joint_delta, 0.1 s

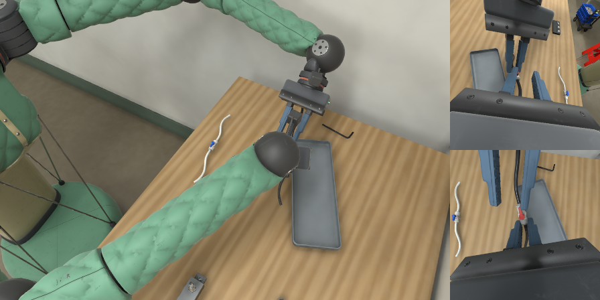R joints 87 11 -82 71 -79 62 -45, 917 229 148, 7 60 -79, 97 14 19, 13. L joints 94 49 -92 78 140 -76 -77, 896 265 188, -12 -76 -64, -99 17 0, 30. Torso joints 545. Camera 958 -262 812, -24 55 -80, 92 39 -1

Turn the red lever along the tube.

R508482489466501528485487 L506504510478502468495500
